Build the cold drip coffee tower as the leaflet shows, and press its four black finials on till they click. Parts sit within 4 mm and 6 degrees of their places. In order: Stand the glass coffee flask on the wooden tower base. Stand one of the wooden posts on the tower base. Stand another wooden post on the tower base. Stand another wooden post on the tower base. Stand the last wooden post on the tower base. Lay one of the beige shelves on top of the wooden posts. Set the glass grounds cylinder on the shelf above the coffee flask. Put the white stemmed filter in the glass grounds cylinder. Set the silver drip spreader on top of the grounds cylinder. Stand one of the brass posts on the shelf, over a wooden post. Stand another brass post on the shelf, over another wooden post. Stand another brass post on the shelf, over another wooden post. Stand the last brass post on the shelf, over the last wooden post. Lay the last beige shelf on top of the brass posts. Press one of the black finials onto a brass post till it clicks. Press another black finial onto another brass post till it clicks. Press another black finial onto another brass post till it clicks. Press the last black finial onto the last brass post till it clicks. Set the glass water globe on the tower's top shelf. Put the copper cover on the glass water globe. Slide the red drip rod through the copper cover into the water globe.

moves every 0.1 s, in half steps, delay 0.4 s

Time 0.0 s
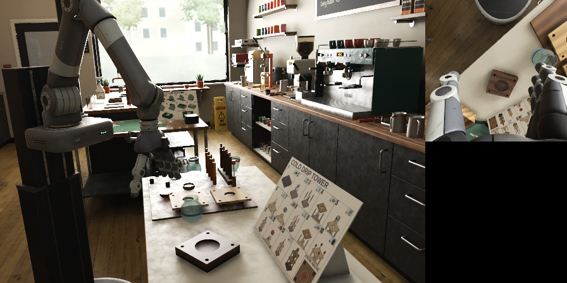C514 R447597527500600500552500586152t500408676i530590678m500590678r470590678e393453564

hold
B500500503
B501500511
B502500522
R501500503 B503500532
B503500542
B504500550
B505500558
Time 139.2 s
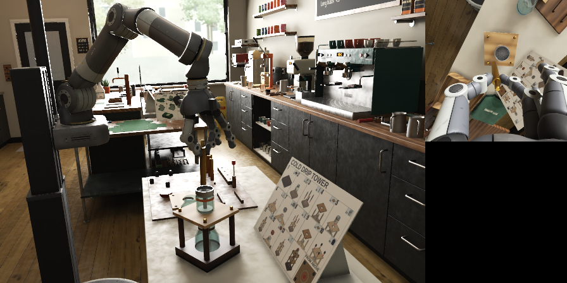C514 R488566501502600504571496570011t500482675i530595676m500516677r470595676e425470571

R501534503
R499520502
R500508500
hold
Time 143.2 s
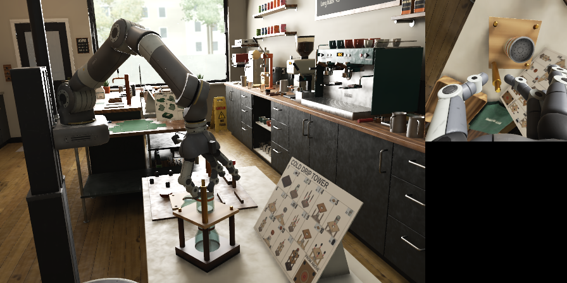C514 R488592493505600506571492570035t500470676i530612667m500528678r470614665e429482561

R499446561
R501462589i500501499
R502478604
R501490608499500502500
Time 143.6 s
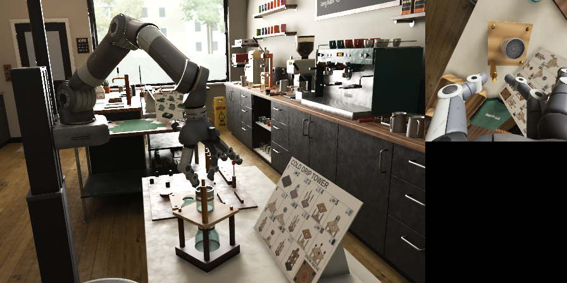C514 R488581495506600505571492570037t500469676i530623658m500529678r470624658e428478564

R501498608
R503500608
R502502610e485472560
R501502608
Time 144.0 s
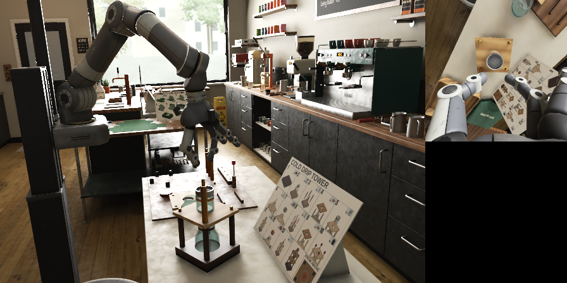C514 R488574515506600505571492570037t500469676i530624657m500529678r470624658e424466576

R501504608
R501504608
R501506608499500502500
R501508608
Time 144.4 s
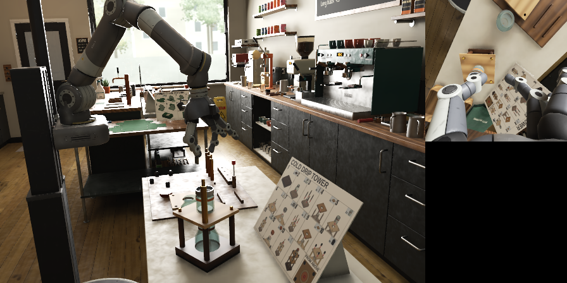C514 R489574539506600505571493570037t500469676i530625657m500529678r470624658e419458590

R501512608
R501512606
R501512606
R503514608
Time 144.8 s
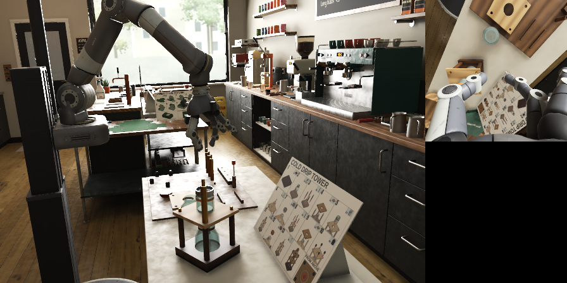C514 R490575563505600504571494570037t500469676i530625657m500529678r470624658e415453601

R501516608499498502500
R501518606
R501518606e500506544
R501518606e502508547
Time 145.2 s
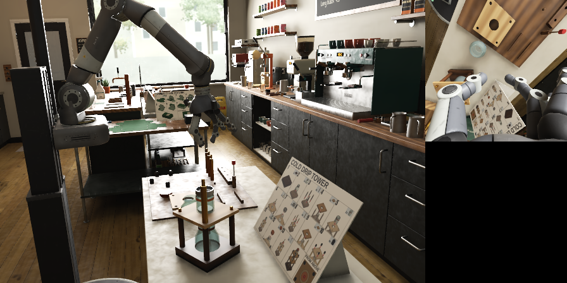C514 R490578587505600504572494570037t500469676i530625657m500529678r470624658e412451610

R499520605
R499522605
R501522606500500500500
R501524606
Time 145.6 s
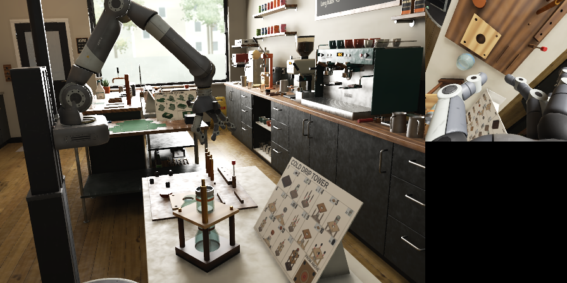C514 R491582611504600503571495570037t500469676i530625657m500529678r470624658e412451619

R501524606
R502522604
R501522606
R499528605500500500500
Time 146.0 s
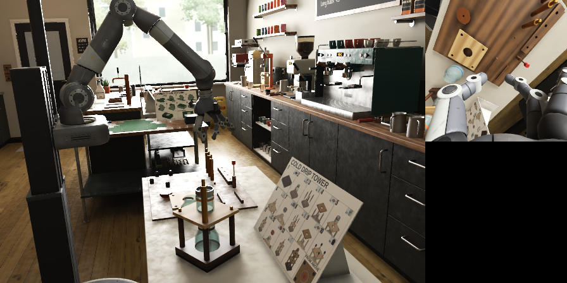C514 R491586631503600503571495570037t500469676i530625657m500529678r470624658e413454629

R501534601
R500542597e513540557
R501552580e515542551
R499558561e519542540
